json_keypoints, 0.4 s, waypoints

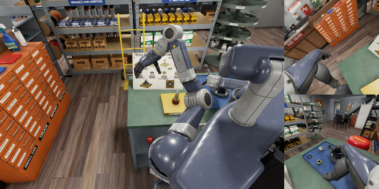R 400 -472 159, 55 -23 -80, -18 -97 16, 76, tips 15 1 124, 23 92 125, 6 92 125, -10 40 66, -22 39 60. L 484 5 375, 2 -10 -99, -56 -82 8, 96, tips 15 12 123, 21 -106 124, 4 -106 125, -13 -107 122, -28 -104 102. Base. Camera -29 370 813, 61 -39 -69, -55 -84 -2
{"right": {"points": [333.7, -444.3, 255.0, 408.6, -425.2, 151.4, 391.6, -518.4, 166.3], "thumb": [14.9, 1.3, 124.4], "index": [23.3, 92.1, 125.3], "middle": [6.0, 92.3, 125.5], "ring": [-10.3, 40.0, 65.9], "little": [-21.7, 38.7, 59.6]}, "left": {"points": [481.6, 17.8, 494.4, 451.1, -42.4, 379.5, 516.6, 53.0, 370.7], "thumb": [15.0, 12.0, 123.1], "index": [21.1, -105.6, 124.2], "middle": [4.0, -106.2, 125.3], "ring": [-12.6, -106.9, 121.5], "little": [-28.2, -104.4, 102.2]}, "base": [0.0, 0.0, 0.000]}

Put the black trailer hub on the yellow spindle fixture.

{"right": {"points": [303.2, -520.7, 226.2, 401.1, -536.7, 143.3, 346.9, -615.8, 150.3], "thumb": [15.0, 1.2, 124.3], "index": [23.3, 92.3, 125.3], "middle": [6.0, 92.4, 125.5], "ring": [-10.4, 39.9, 65.8], "little": [-21.4, 38.7, 59.6]}, "left": {"points": [481.6, 17.7, 494.7, 451.3, -42.5, 379.8, 516.7, 52.8, 371.0]}, "base": [0.0, -0.2, 0.000]}
